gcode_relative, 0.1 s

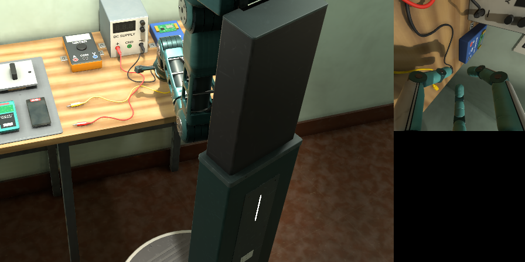R 425 -218 77, 54 -68 -49, 13 -52 85, 36, tips 0 -26 152, 23 13 152, -23 13 153. Base. Camera -767 811 1311, 51 -50 -70, -64 -76 8

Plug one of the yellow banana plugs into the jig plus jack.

G91 G1 X-5.7 Y-1.2 Z0.2 A-4.2 B4.9 C6.2 S35.3
